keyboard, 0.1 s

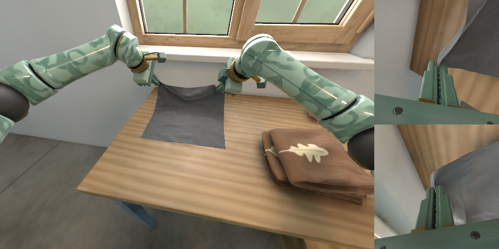R 132 240 471, -20 74 64, -13 63 -77, 2. L -134 239 527, 23 77 59, -14 63 -77, 2. Base. Head 12 43. Camera 1133, 0 68 73, 100 0 0

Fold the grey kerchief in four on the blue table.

R> a1 r4 s8 x2 L> a2 r4 s9 x2
